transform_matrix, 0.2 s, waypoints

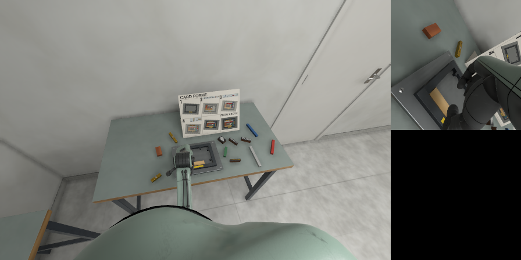R 495 -235 67, -9 -30 -95, 98 -18 -4, 25, tips 22 26 129, 22 86 130, 8 52 89, -14 48 80. Base. Head -31 50. Camera 95 -40 876, 55 -34 -77, -52 -85 0
matrix: 0.156 0.984 -0.089 0.495 0.936 -0.176 -0.305 -0.235 -0.315 -0.036 -0.948 0.067; gripper: 0.025; thumb: 0.022 0.026 0.129; index: 0.022 0.086 0.130; middle: 0.008 0.052 0.089; ring: -0.014 0.048 0.080
base: 0.000 0.000 0.000
head: -0.550 0.873

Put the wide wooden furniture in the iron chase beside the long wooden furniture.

matrix: 0.060 0.997 0.043 0.508 0.953 -0.044 -0.299 -0.226 -0.297 0.059 -0.953 0.071; thumb: 0.022 0.025 0.129; middle: 0.008 0.053 0.089; ring: -0.014 0.048 0.079
